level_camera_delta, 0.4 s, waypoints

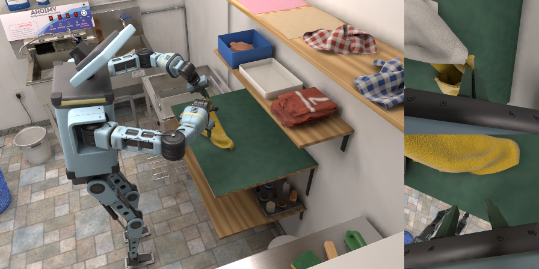R -45 1092 1332, 2 97 23, 81 12 -58, 50. L -28 1017 1570, 46 88 13, 89 -45 -5, 3. Base. Camera 2092, -3 64 77, 100 5 0

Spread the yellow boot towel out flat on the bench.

R492506499527494483500 L500500500500500500497 B500500500
